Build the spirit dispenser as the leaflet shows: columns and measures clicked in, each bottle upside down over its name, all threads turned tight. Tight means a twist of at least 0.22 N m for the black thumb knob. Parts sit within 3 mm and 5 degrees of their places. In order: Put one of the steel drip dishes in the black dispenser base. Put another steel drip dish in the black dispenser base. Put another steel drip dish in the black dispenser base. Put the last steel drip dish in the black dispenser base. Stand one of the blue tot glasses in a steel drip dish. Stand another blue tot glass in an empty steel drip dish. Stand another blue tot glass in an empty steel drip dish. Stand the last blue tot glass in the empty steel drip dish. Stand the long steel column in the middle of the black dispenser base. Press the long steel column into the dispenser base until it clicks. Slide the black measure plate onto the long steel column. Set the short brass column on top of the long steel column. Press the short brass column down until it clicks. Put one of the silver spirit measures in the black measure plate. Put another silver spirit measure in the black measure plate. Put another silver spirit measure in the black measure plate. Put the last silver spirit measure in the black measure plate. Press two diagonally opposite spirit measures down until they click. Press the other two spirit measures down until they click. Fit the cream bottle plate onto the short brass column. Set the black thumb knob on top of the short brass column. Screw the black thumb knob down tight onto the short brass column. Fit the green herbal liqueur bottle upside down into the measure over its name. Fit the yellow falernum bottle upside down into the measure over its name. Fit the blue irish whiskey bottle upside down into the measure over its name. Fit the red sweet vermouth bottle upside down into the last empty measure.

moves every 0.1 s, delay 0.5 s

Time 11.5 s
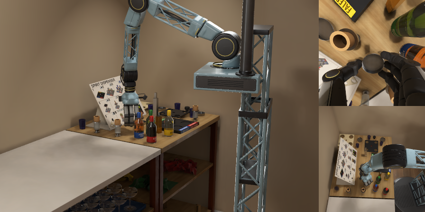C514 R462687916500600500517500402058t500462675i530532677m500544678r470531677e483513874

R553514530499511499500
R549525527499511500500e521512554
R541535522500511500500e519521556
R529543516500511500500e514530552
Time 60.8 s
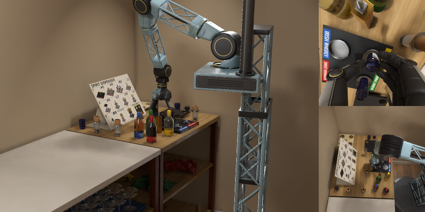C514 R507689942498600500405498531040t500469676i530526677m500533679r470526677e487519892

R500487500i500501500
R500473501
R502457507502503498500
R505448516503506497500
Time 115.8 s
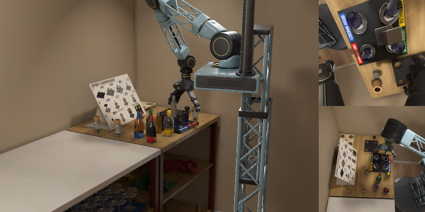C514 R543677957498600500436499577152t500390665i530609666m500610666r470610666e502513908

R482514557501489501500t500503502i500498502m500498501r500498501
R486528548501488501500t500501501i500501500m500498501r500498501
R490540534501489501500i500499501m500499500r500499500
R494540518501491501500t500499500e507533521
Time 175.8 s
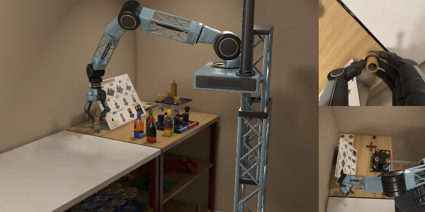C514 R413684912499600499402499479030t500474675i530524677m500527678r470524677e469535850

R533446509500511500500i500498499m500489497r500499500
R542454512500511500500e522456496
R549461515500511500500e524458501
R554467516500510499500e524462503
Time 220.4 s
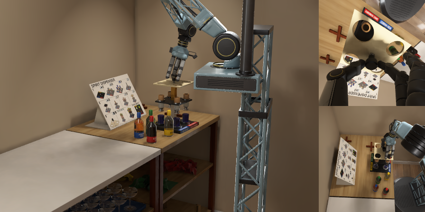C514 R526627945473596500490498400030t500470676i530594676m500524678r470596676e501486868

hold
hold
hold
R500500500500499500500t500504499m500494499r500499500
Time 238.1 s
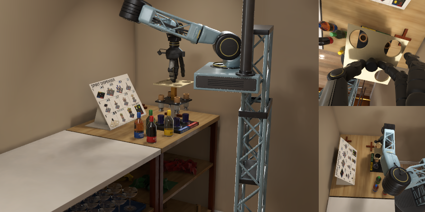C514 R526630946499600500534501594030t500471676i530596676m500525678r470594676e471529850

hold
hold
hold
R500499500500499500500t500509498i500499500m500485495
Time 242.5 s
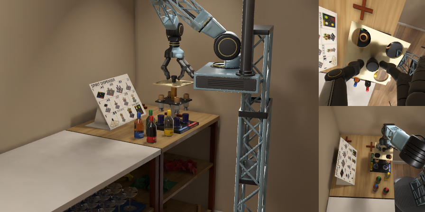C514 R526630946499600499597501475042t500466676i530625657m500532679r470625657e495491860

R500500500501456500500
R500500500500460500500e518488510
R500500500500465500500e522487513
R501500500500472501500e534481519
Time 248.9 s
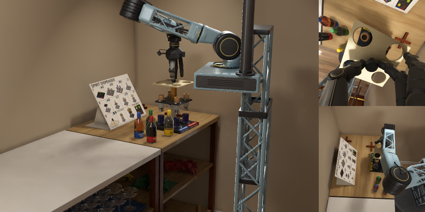C514 R526630946499600500526501597030t500472676i530595676m500525678r470595676e471528850

R500498500500506500500
R500498500499507500500m500484495
R500499500499508500500t500508498i500499500m500488496e494519500
R500499500500507500500e487543497
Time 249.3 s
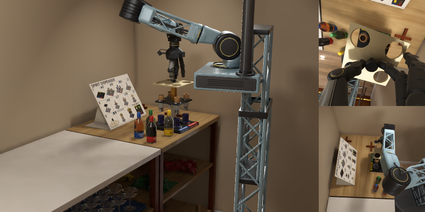C514 R526630946499600500535501594030t500472676i530595676m500525678r470594676e471529850

R499499500500505500500t500505499i500501499m500493498r500501500e486548495
R499499500500503501500i500503499r500502499e493527499
Rt500506498i500504498m500491497r500503499
Rt500507498i500502499m500489497r500501499
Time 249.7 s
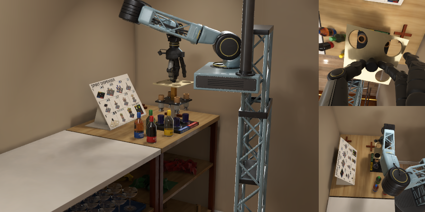C514 R526630946499600499545501589030t500472676i530595677m500525678r470594676e470532850

Rt500508498i500499500m500487496
Rt500504499i500499500m500493498r500499500
R500499500500499500500t500501500m500499500
R500499500500498500500t500499500i500501500m500501500
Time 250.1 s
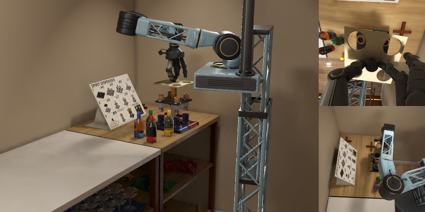C514 R526630946498600500550501587031t500471676i530597676m500526678r470596676e466545849

R500499500500497500500t500499500m500501500
R500499500500490500500t500498500m500501500
R500500500500475500500
R500500500500463500500t500495500m500504500e502492501
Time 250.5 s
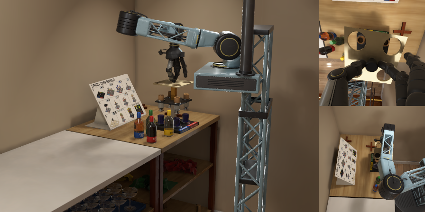C514 R526630946498600500550501587031t500471676i530596675m500526678r470596675e466545849

R500500500500458500500
R500500500500457500500t500497500i500503498r500504499
R500500499500458500500i500515491r500514493e503490500
R501499500500458500500i500517490r500517490
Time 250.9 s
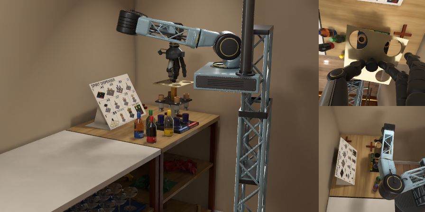C514 R526630946498600500539501592035t500470676i530597675m500528679r470596675e466544849

R500500500500458500500i500516490m500500499r500519487e502491500
R500500500500458500500i500513491r500515489
R501500500500458500500i500511492r500511492
R500500500500457500500i500508493r500507495e504488501
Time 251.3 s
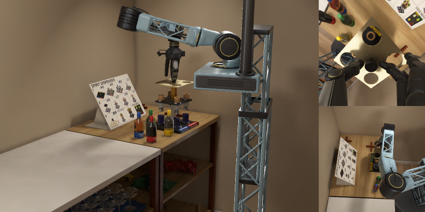C514 R526630946498600499473500596042t500466676i530601673m500532679r470601674e468539849

R501499500501457500500
R500500500500458500500i500502498r500501499e504489501
R500500500500458500500r500501499
R500500500500458500500r500502498e505488502
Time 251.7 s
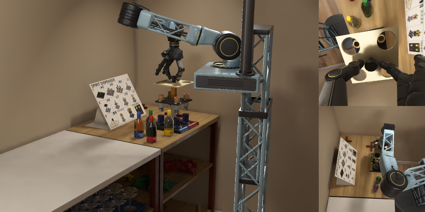C514 R526630946499600499427500569042t500466676i530618662m500531678r470619661e469535849

R500499500500458500500
R501499500500458500500
R500500500500457500500e506485502
R500500500500456500500r500503497
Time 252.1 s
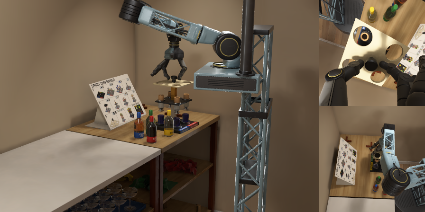C514 R526630946499600499400499506042t500466676i530625657m500531678r470623659e471528850

R500500500500456501500e506486502
R501500500500456501500
R500500500500456500500
R500499500501456500500
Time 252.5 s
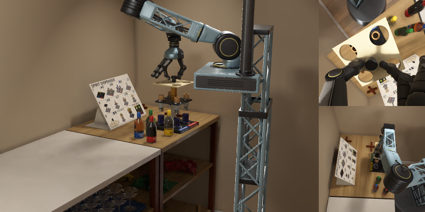C514 R526630946499600499415499447042t500466676i530625657m500531678r470623659e474522851

R500499500501456500500e509483502
R500500500500456500500
R500500501500456500500
R500500500500456500500e511482505
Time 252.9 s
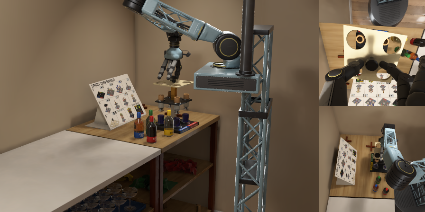C514 R526630946499600499457499410042t500466676i530625657m500531678r470623659e476517852

R501499500500456500500
R499500500500456500500
R500500500500456500500e514482505
R500500500500455500500
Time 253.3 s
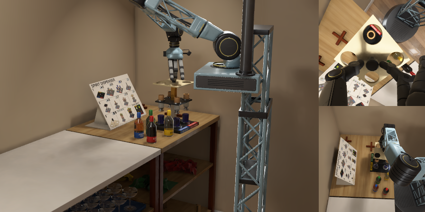C514 R526630946499600499520500402042t500466676i530625657m500531678r470622659e480510853

R500499500500454501500e516481507
R500499500500454501500
R501500500500454500500
R500500500500454500500
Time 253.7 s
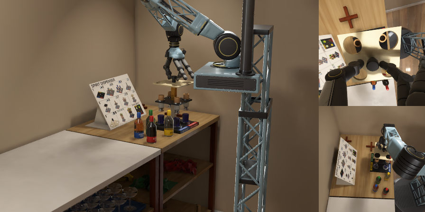C514 R526630946499600499575500434042t500466676i530625657m500531678r470622659e486501856

R500500500500454500500e519480509
R500500500500453500500
R500500499500453501500e520481510
R500499500500462501500
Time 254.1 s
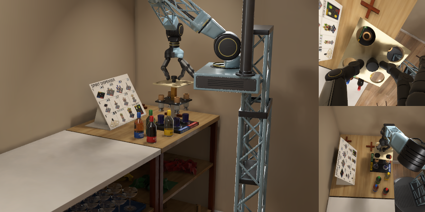C514 R526630946499600499600501495042t500466676i530625657m500531678r470622659e492493859

R501499500500474500500
R500500500500480500500
R500500500500482500500
R501501499500482500500e524483513
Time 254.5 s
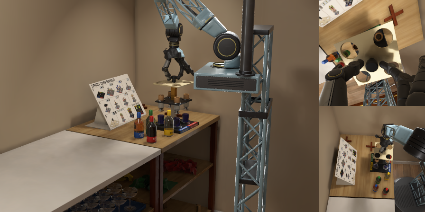C514 R526630946499600499581501559042t500466676i530625657m500531678r470622659e501485863

R501501499500483500500e540475522
R500500500500483501500e548473525
R500499501500483501500e546478524
R499499500500482500500e542482522
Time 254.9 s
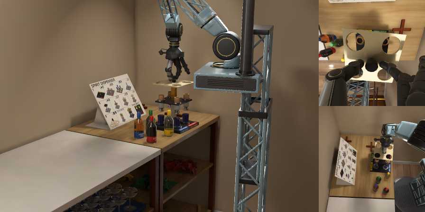C514 R526630946499600499552501586042t500466676i530625657m500531678r470622659e507480866

R500499500500482500500e538486521
R500500500500484501500e533490519
R500500500500490501500
Re508498505
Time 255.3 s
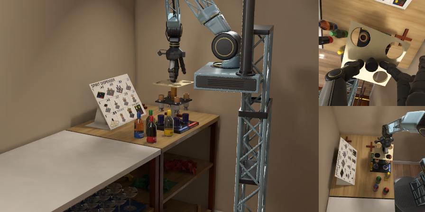C514 R526630946499600499528501596042t500466676i530625657m500531678r470622659e520471874

hold
hold
hold
hold
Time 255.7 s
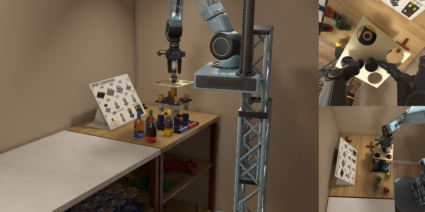C514 R526630946499600500503500600042t500466676i530625657m500531678r470622659e538465883

R500500500500501500500t500505499m500497500r500502498
R500500500500502500500t500508499m500494500
R500500500500503500500t500506499m500490500
R500500500500506500500t500505500m500496500
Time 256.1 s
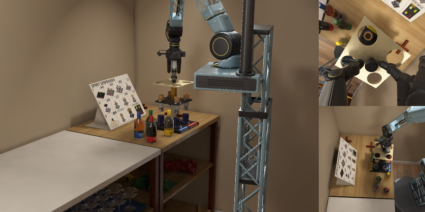C514 R526630946499600500503500600042t500466676i530625657m500531678r470622659e538465883

R500500500500521500500t500501500m500499500
R500500500500539499500t500505499i500498502m500494498r500502498
R500500500500548499500t500509497i500493506m500488496r500498501
R499500500500550500500t500512496i500493506m500484494r500494505
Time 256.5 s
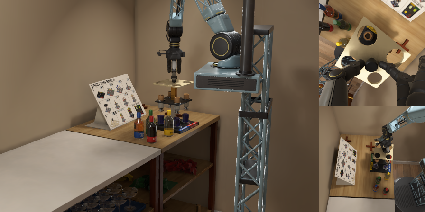C514 R526630946499600500505500600035t500470676i530625657m500528678r470622660e538465883

R500499501500550500500i500492506r500493506
R500499501500550500500i500492506m500484495r500494504
R499499500500550499500t500511497i500492506r500495504
R500499500500550499500i500492505r500495503
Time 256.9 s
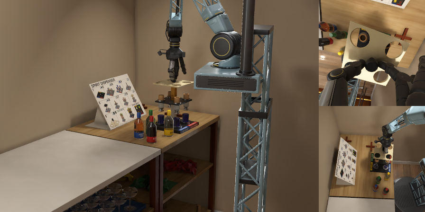C514 R526630946499600500542501591032t500471676i530624658m500526678r470621661e535466881

R500499501500549500500i500492505r500494504
R500499500500549500500i500492505m500483495
R500499500500550500500i500492505r500495503
R499499500500550499500i500492505
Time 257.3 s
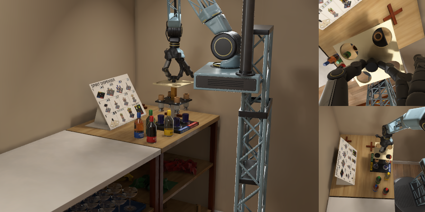C514 R526630946499600500592501539030t500472676i530614665m500525678r470611668e526469877

R500499500500550499500
R500499501500549500500
R500499500500549500500i500499500r500498501
R500499500500548500500
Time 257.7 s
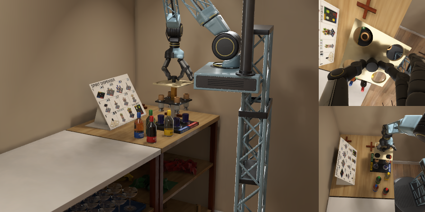C514 R526630946499600499595501469030t500472676i530605671m500526678r470606672e516474871

R499499500500547500500
R499499500500547500500i500498501r500498501
R499499500500547499500
R499499500500546499500
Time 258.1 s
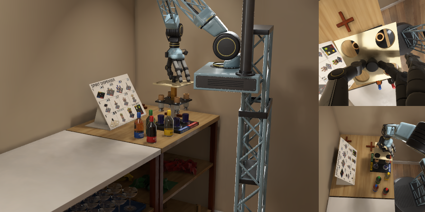C514 R526630946499600499550500414030t500473676i530598675m500526678r470603673e505481866

R499499500500545500500
R499499501500545500500
R499499501500545500500
R499499500500545500500
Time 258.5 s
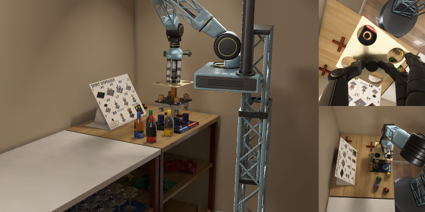C514 R526630946499600499484499401030t500473676i530597675m500526678r470601674e496489861

R499499501500545500500
R499499501500545499500
R499499501500544499500
R499499501500543500500
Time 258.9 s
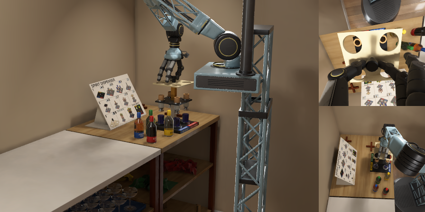C514 R526630946499600499421499438030t500472676i530596676m500526678r470600674e486500857

R500499501500543500500
R500499501500544500500
R500499501500544500500
R500499500500543500500
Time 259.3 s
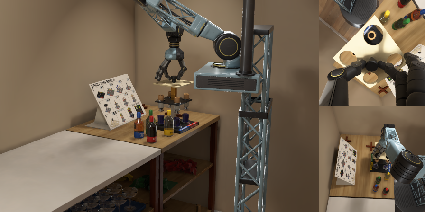C514 R526630945499600499400499491030t500472676i530596676m500525678r470600674e482506854

R500499500500543500500
R500499500500543500500e492518497
R500499500500543500500
R500499500500544500500
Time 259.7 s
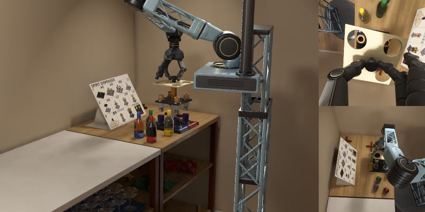C514 R526630946499600500414499552030t500471676i530596676m500524678r470600674e478514853

R500499500500544500500
R500499500499543500500
R500499500499535500500
R500499500500519500500
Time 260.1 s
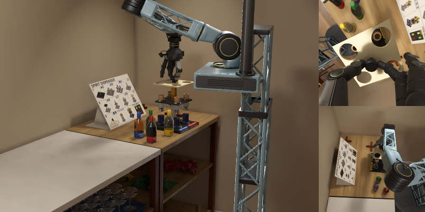C514 R526630946499600500461500592030t500471676i530596676m500525678r470600674e474521851

hold
hold
hold
R500500500500500500500
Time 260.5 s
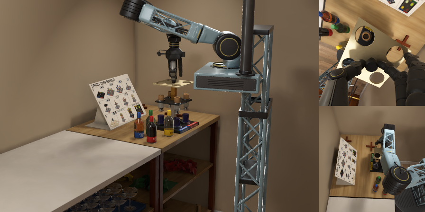C514 R526630946499600499527501596030t500471676i530596676m500525678r470600674e471528850

hold
hold
hold
R500499500500499500500t500507498m500490497r500499500
R500499500499498500500t500502499m500497499r500499500
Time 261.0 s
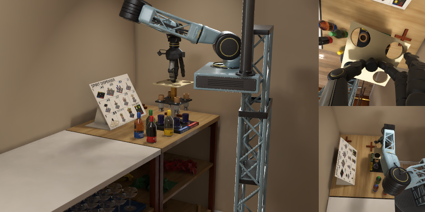C514 R526631946499600500532500595030t500472676i530596676m500525678r470600674e471529850

R500499500499497500500t500499500m500501500r500501500
R500499500500494500500r500501500
R500499500500481500500t500499500
R500500500500467500500t500499500m500501500
R501500500500459500500t500496500m500503500e506487503
R501500499500457500500t500494500i500512494m500505500r500510494
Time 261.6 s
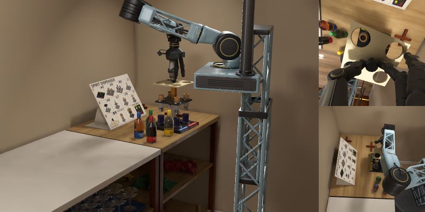C514 R526630946499600500531501595032t500471676i530596676m500526679r470599675e471528850

R501500499500457500500t500495499i500517490r500513492
R501500500500458500500t500499499i500521487r500513491
R501500501500458500500t500501500i500517488r500511492e507486504
R500500500500458500500i500512490r500510492
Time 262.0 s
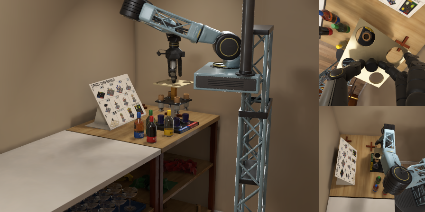C514 R525630946499600500505500600034t500469676i530596676m500527679r470600674e472525850

R500500500500458500500i500507494r500510492
R500500500500461500500i500505496r500507494
R500500500500475500500i500503497
Ri500503497
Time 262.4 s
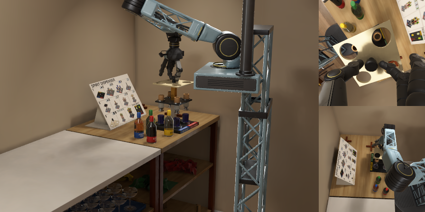C514 R526630946499600500440499580043t500465676i530614666m500532679r470613667e476517852

Rr500502498
hold
Rt500502500m500497500r500502498
Rt500506500m500494500
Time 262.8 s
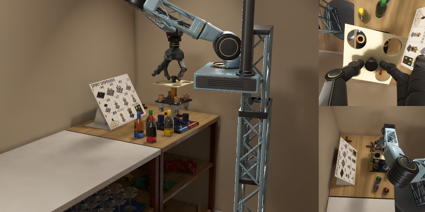C514 R526630946499600500406499535042t500466676i530623659m500532679r470624658e479511853

R500500500500502500500t500509500
Rt500506500m500494500
R500500500500503500500t500500499m500494499
R500500500500507500500t500506498m500492497r500502498
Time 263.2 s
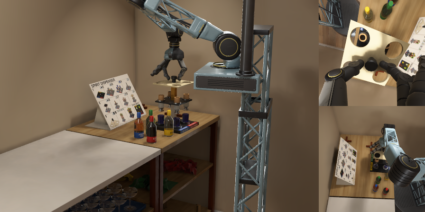C514 R526630946499600500405499532042t500466676i530624657m500532679r470623659e479511853

R500500500500512500500t500515495i500494505m500479492r500499501
R500499500500514500500t500524491i500493506m500468485r500495504
R500499500500514500500t500526490i500492506m500465484r500492506
R500499500500514500500i500492506m500465484r500491507
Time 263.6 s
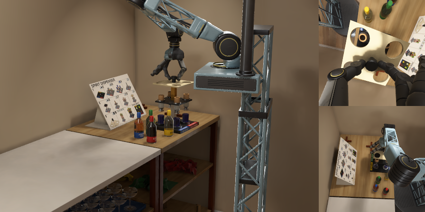C514 R526630946499600500406499534032t500471677i530624657m500527679r470622659e479511853

R500499500500514500500i500492506r500492506
R499499500500514500500i500492505r500492505e495509497
R499499500500514500500i500492505r500494504
R499499500500514500500i500492505r500495503
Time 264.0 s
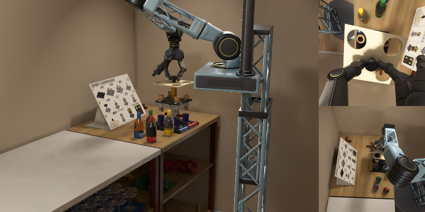C514 R526631946499600500414499551029t500472676i530618662m500524678r470617663e478514853

R500499500500514500500i500492505r500494503
R500499500500515500500i500492505r500496502
R499499500500514500500i500492504r500496502
R499499500500511500500r500495502
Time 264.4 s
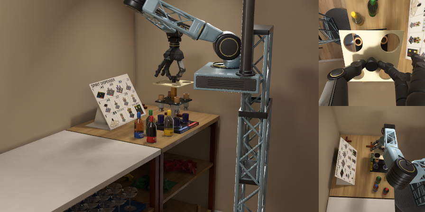C514 R526631946499600500426499567029t500472676i530608669m500524678r470607670e476517852

R499499500500507500500
R499499500500506500500i500497501r500496502
R500500500500500500500r500496502
hold
